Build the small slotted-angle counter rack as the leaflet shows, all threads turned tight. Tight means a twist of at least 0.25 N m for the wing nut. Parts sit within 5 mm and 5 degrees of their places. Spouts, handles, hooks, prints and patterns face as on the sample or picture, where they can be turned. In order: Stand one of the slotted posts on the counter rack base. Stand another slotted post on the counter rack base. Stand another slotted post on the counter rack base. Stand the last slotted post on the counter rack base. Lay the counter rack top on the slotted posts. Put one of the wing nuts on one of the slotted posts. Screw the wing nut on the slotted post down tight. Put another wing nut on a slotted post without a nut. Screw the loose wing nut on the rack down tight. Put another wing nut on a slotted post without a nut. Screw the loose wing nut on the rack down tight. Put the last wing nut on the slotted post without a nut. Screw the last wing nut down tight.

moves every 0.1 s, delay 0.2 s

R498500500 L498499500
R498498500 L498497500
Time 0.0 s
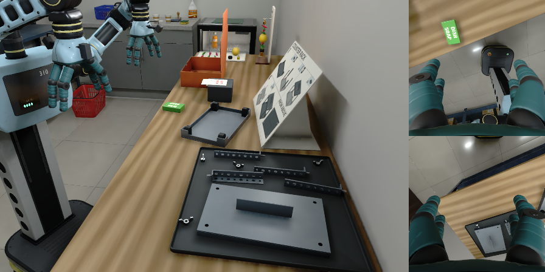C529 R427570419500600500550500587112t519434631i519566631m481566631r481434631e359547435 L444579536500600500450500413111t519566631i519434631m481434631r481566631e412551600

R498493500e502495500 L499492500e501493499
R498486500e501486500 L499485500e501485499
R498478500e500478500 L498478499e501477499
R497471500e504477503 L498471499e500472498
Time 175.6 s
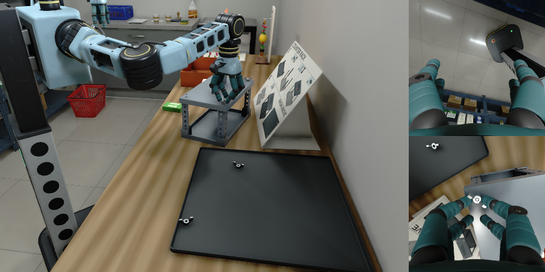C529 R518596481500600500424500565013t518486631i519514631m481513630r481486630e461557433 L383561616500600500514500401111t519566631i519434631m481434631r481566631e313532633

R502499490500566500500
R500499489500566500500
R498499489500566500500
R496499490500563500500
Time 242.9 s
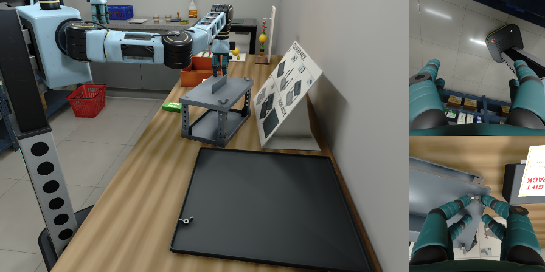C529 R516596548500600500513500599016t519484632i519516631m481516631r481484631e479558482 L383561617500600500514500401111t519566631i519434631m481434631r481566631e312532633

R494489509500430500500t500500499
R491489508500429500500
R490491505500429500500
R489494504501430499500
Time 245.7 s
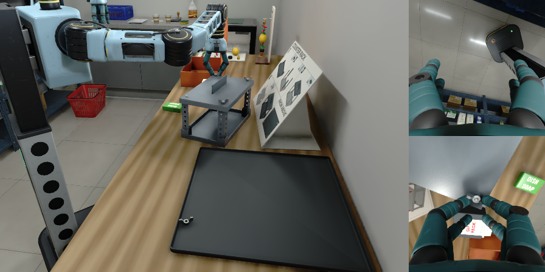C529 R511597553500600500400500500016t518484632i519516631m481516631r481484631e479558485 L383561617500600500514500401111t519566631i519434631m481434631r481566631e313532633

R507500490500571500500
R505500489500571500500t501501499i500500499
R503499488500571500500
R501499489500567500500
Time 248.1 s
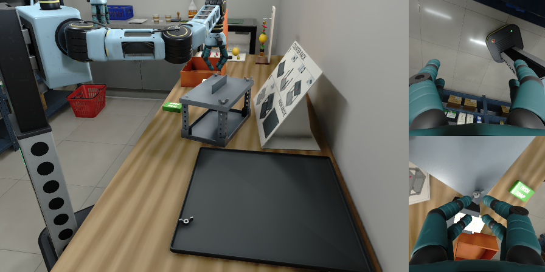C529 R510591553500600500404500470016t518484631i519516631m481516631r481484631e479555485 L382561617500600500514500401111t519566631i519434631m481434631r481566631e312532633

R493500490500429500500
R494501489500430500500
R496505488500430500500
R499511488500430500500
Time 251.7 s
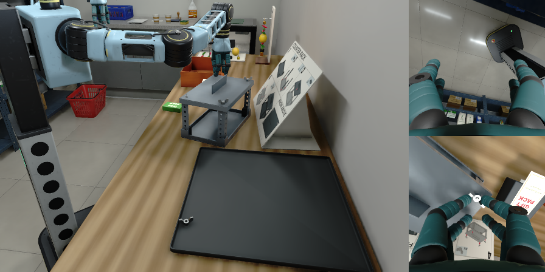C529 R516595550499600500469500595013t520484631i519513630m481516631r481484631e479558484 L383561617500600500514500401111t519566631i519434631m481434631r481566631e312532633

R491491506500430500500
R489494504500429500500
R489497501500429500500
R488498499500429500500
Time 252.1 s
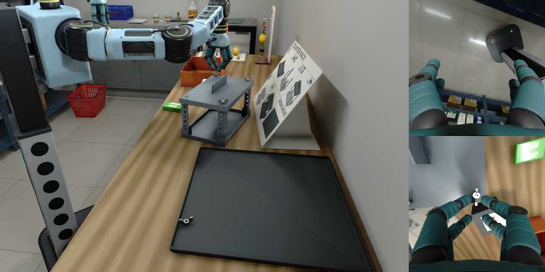C529 R513592553500600500409500542014t519484631i519515631m481516631r481484631e479555486 L383561617500600500514500401111t519566631i519434631m481434631r481566631e312532633

R488499497500430500500
R489499495500430500500
R490500493500430500500
R492500491500430500500
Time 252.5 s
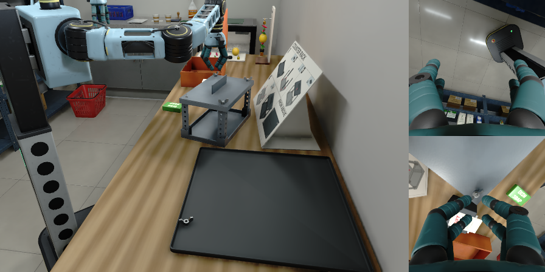C529 R510591553500600500404500471015t519484631i519516631m481516631r481484631e479555485 L382561617500600500514500401111t519566631i519434631m481434631r481566631e312532633

R493500489500430500500
R495502489500429500500
R498508488500429500500
R500513489500434500500
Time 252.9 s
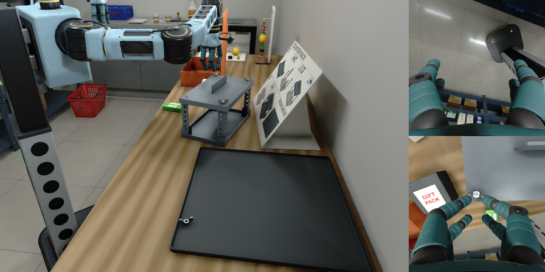C529 R507591550500600500457500410015t519484631i519516631m481516631r481484631e479555481 L383561617500600500514500401111t519566631i519434631m481434631r481566631e312532633

R500514492
R499511497500488500500
R499507502500522500500
R499503506500545500500
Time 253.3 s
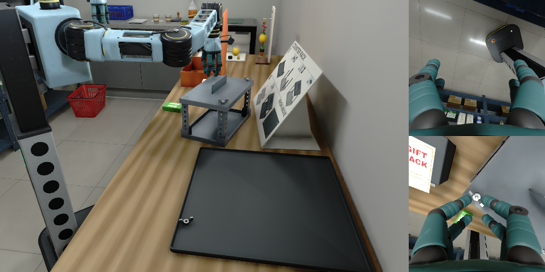C529 R507595547500600500531500405015t519484631i519516631m481516631r481484631e479556477 L383561617500600500514500401111t519566631i519434631m481434631r481566631e312532633

R499500509500559500500
R501499510500564500500
R503500509500565500500
R504500508501562500500t501501499
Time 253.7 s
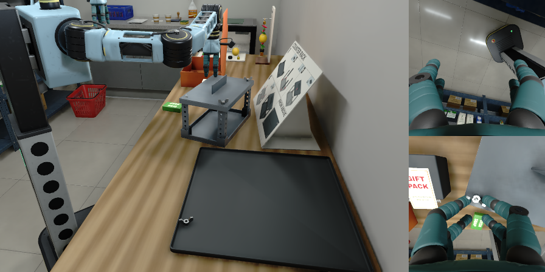C529 R507597549500600500491500400016t518484632i519516631m481516631r481484631e479557479 L382561617500600500514500401111t519566631i519434631m481434631r481566631e312532633

R503500505501545500500
R501500502501525500500
Ri500497500
Rt502502499i500496499
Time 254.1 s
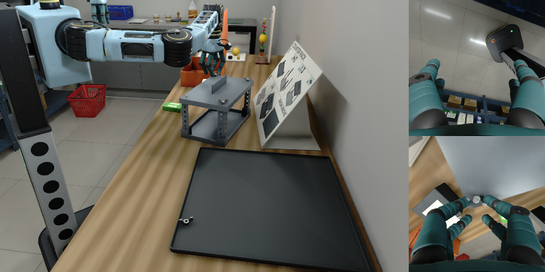C529 R508597552500600500430500429019t517483631i519518631m481516631r481484631e479557482 L383561617500600500514500401111t519566631i519434631m481434631r481566631e312532633

R499500500500502500500
Rt503503499i500495499
R498498499500493500500
R497494497500477500500i500495499
R495487495500462500500t504504499i500494499
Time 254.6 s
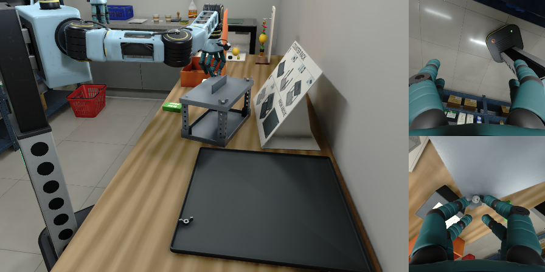C529 R508597552500600500425500434020t516482631i519518631m481516631r481484631e479557482 L383561617500600500514500401111t519566631i519434631m481434631r481566631e312532633

R495480493500454500500t504504499
R495470491500462499500
R495463489500482500500t500501500i500499499e500481495 Le501500500
R492462477500503500500t498498501i500502500
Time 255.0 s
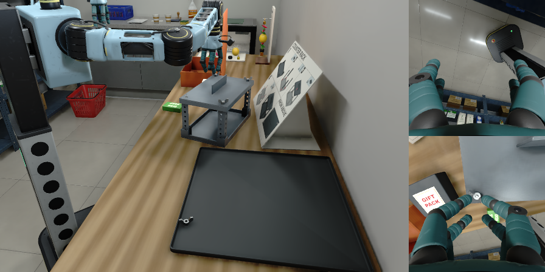C529 R507594551500600500453500412014t520485631i519515631m481516631r481484631e479556481 L383561617500600500514500401111t519566631i519434631m481434631r481566631e312532633

R486465458500520500500
R480475439500529500500i500503501
R476486427500533501500t499499500
R474497421500534501500
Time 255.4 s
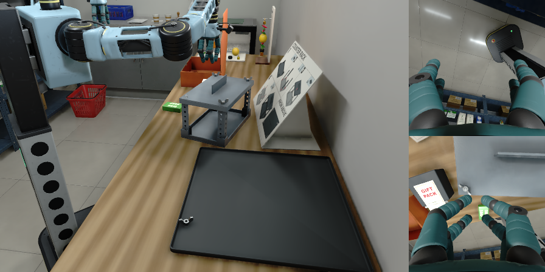C529 R505582544500600500461500408013t520485631i519514631m481516631r481484631e479551475 L383561617500600500514500401111t519566631i519434631m481434631r481566631e312532633

R473505421500534501500
R473509421499534501500
R474512422499534502500
R475513421499534502500
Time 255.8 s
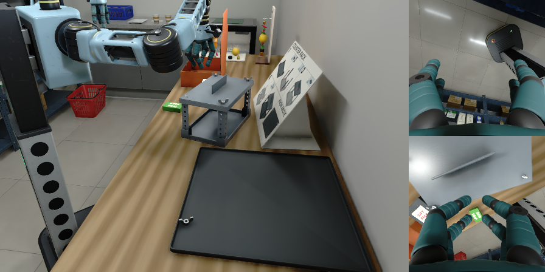C529 R496579516501600502426502433016t519484631i519516631m481516631r481484631e473551451 L383561616500600500514500401111t519566631i519434631m481434631r481566631e312532633

R476514421499534502500
R479515421499534501500
R482517421499534501500e427494456
R486520421499535501500e426496465
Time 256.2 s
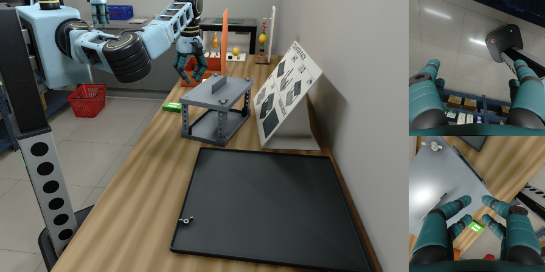C529 R488584489501600501406501466016t519484631i519516631m481516631r481484631e455550427 L383561616500600500514500401111t519566631i519434631m481434631r481566631e313532633

R490523421499535501500e431499475
R495525421499534501500
R499527421499534501500
R502528422499534500500
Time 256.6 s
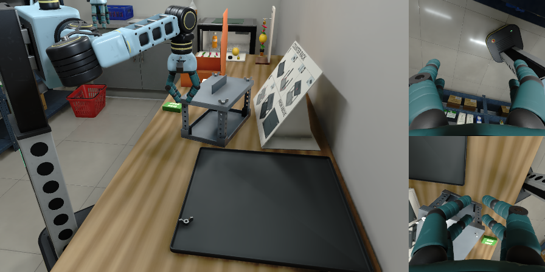C529 R484591463500600501400500505016t519484631i519516631m481516631r481484631e430549413 L383561616500600500514500401111t519566631i519434631m481434631r481566631e313532633

R505530422499534500500e468499497
R508531423499534500500e481500499
R510532423499534500500e491501500
R510532423498534500500e499502500
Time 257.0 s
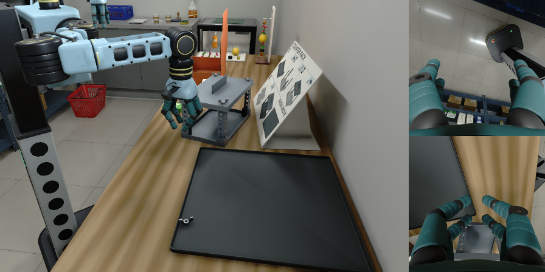C529 R485600437500600502409499542016t519484631i519516631m481516631r481484631e414548411 L382561616500600500514500401111t519566631i519434631m481434631r481566631e313532633

R510532423498534500500e504504500
R510532424498535500500e513507500
R510532423498535500500e519508501
R509530429498532499500e523511501
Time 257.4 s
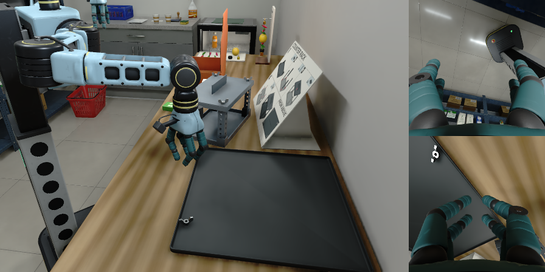C529 R489611411499600502433498574016t519484631i519516631m481516631r481484631e413549411 L383561616500600500514500401111t519566631i519434631m481434631r481566631e313532633

R508525438497527499500
R505518455497520499500
R502509474
hold
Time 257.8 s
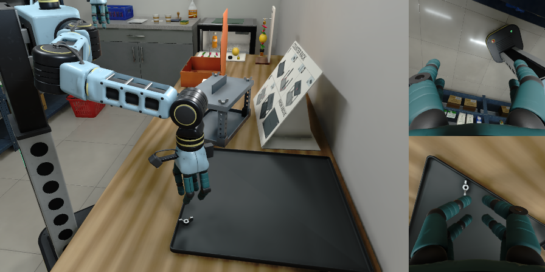C529 R493621389499600502462498593016t519484631i519516631m481516631r481484631e420552411 L383561616500600500514500401111t519566631i519434631m481434631r481566631e313532633

R499500497499502500500
hold
hold
hold
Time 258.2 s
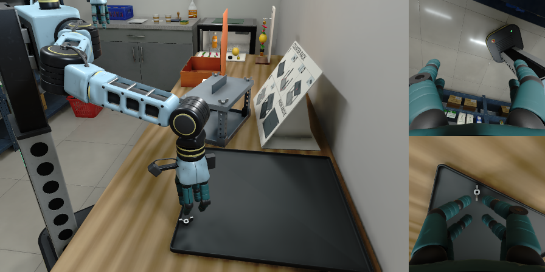C529 R493623384500600501469499595016t519484631i519516631m481516631r481484631e423553412 L383561616500600500514500401111t519566631i519434631m481434631r481566631e313532633

hold
hold
R499499501
R499499502
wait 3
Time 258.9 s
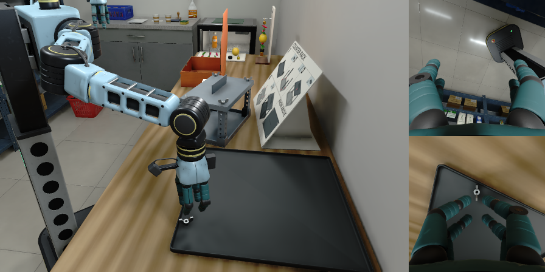C529 R493623385500600500469499595016t519484631i519516631m481516631r481484631e424553412 L383561616500600500514500401111t519566631i519434631m481434631r481566631e313532633

R508509502500502499500
R515518503499504499500
R515523503
R508523502
R502519501
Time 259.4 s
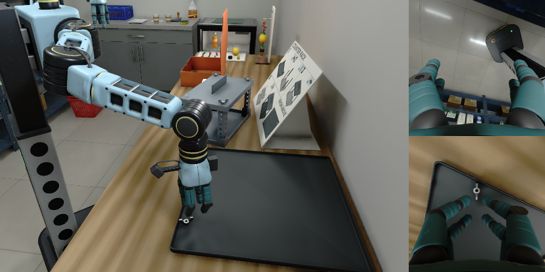C529 R495626385500600500471500596016t519484631i519516631m481516631r481484631e426554412 L382561616500600500514500401111t519566631i519434631m481434631r481566631e313532633

R499514500
hold
R498503500
hold
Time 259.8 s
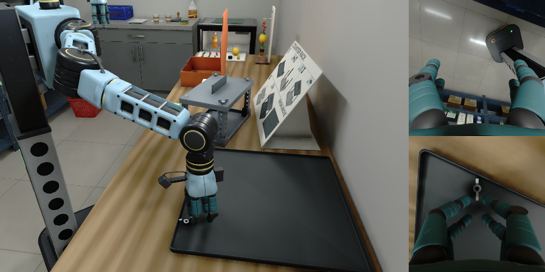C529 R498633385500600500472500596016t519484631i519516631m481516631r481484631e430555413 L383561616500600500514500401111t519566631i519434631m481434631r481566631e313532633

hold
hold
Rt500505500i500494500m500495500r500505500
R499500500
Rt500505500m500495500
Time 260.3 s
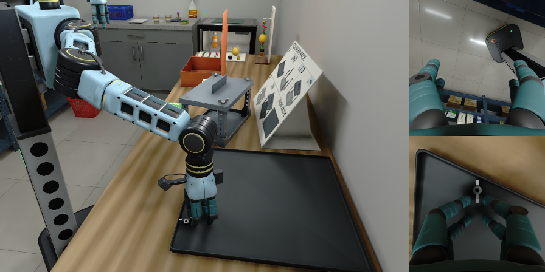C529 R498634385500600500472500596016t519484631i519516631m481516631r481484631e430555413 L383561616500600500514500401111t519566631i519434631m481434631r481566631e313532633

Rt500505500i500494500m500495500r500505500
Rt500505500i500494500m500495500r500505500
R500499501t500505500i500494500m500495500r500505500
R505499499t500500499i500499499m500495500r500505500
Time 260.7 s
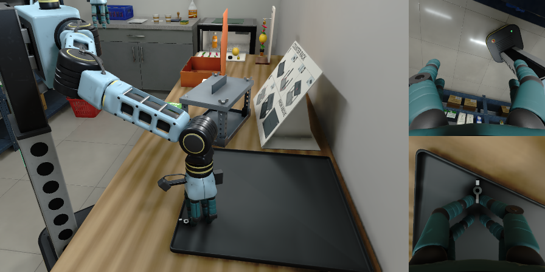C529 R498634385500600500472500596006t519489631i519511631m481512631r481488631e430555413 L383561616500600500514500401111t519566631i519434631m481434631r481566631e313532633

R511499497t500503499i500495498m500497499r500502499
R516499496t500506497i500490495m500493496r500506496
R517499496t500510496i500486493m500489494r500511494
R512499497i500485493m500489494
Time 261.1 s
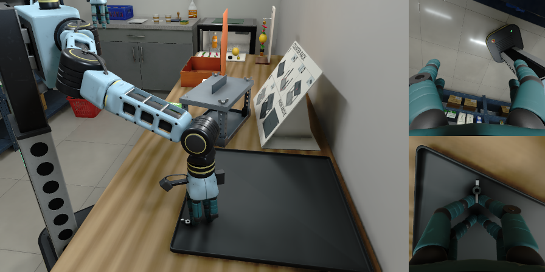C529 R499634385500600500472500596001t519491631i519509632m481507632r481493631e432556414 L383561616500600500514500401111t519566631i519434631m481434631r481566631e313532633

Rr500511495
hold
hold
hold
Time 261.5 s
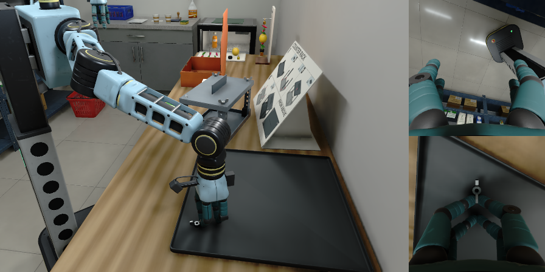C529 R504634384500600500472500596000t519492631i519507631m481505630r481494630e438556416 L383561616500600500514500401111t519566631i519434631m481434631r481566631e313532633

hold
Rt500504498i500493497m500495498r500505498
R499498501t500501500i500501500m500499500r500499500
R499496501t500498500i500502500m500502500r500498500
R497495500t500496500i500504500m500504500r500496500
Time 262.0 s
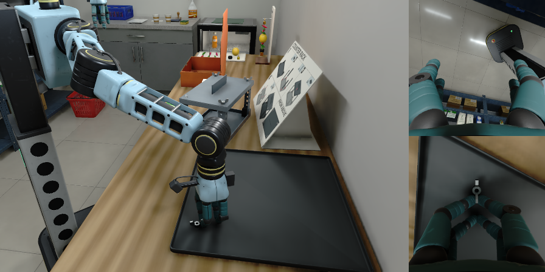C529 R504634384500600500472500596000t519492631i519507631m481505630r481494630e438556416 L383561616500600500514500401111t519566631i519434631m481434631r481566631e313532633

R489495497t500492500i500508499m500508500r500494500
R481496495t500493500m500508500r500493500e480502492
R477499494i500505500
R478502495
